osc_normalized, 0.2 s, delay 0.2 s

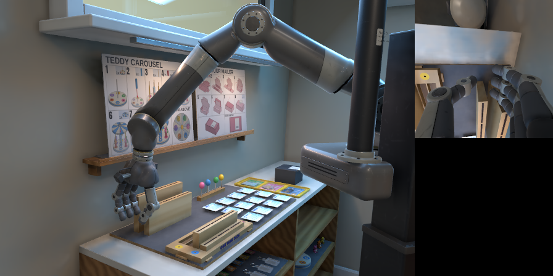R 356 588 93, 11 9 -99, 77 62 14, 30, tips 0 -27 175, 30 25 178, 0 26 178, -30 26 178. Base. Camera -671 697 478, 94 -30 -14, -30 -95 3

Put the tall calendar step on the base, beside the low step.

[0.053, -0.066, 0.000, 0.000, 0.000, 0.000, 0.61, 0.000, 0.000, 0.000, 0.000, 0.000, 0.000, 0.000, 0.000, 0.000, 0.000, 0.000, 0.000, 0.000, 0.000, 0.000]
